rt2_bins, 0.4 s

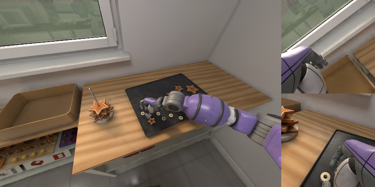R 437 -65 22, -14 38 -91, 94 34 0, 19, tips 16 23 107, 17 70 108, 6 44 74, -10 40 66. L 441 448 345, 0 -1 -100, -99 -17 0, 96, tips 15 12 123, 21 -106 124, 4 -106 125, -13 -107 122. Base. Camera 141 -10 509, 68 -9 -73, -13 -99 0

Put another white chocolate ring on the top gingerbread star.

0 128 133 112 128 128 128 217 129 132 128 128 124 128 128 128 128 128 128 128 128 128 128 128 128 128 0 128 128 128 128 128 128 128 128 128 128 128 128 128 128 128
